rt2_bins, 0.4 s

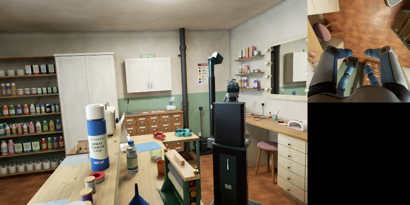R 501 161 288, 35 12 -93, -19 98 6, 55, tips 0 -37 157, 37 0 157, 0 37 157, -37 0 157. Base. Camera -1557 -378 564, 78 62 -10, 62 -79 -6

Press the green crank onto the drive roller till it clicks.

0 128 129 128 128 128 128 167 128 128 128 128 128 128 128 128 128 128 128 128 162 129 141
